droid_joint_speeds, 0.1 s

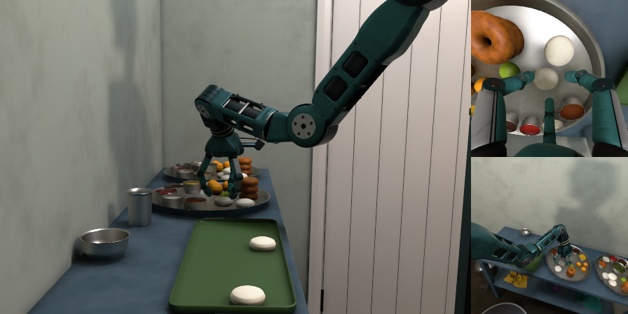R joints 28 31 76 -40 -98 -106, 467 -286 45, 0 0 -100, 35 94 0, 59, tips 0 -38 152, 33 19 152, -32 19 152. Torso joints 656. Base. Camera 343 953 323, 8 -99 -15, -100 -8 1

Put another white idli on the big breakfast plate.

[-0.21, -0.41, 0.86, 0.07, -0.08, -0.61, 0.60, 0.000, 0.000, 0.000, 0.000, 0.000, 0.000, 0.000, 0.000, 0.000, 0.000, 0.000, 0.000, 0.00]
